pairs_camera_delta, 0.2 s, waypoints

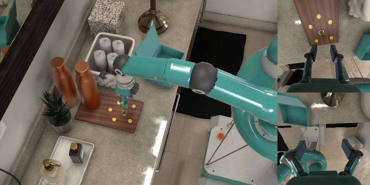R 196 -412 1516, 4 53 85, 27 -82 50, 96. L -44 29 1477, 4 52 85, 45 -77 45, 38. Camera 1385, -4 -53 -85

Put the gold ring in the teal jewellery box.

R: position x=+0 y=+0 z=+0 | L: position x=-17 y=+17 z=+30 rotation rx=+0.1 ry=+0.1 rz=+1.1
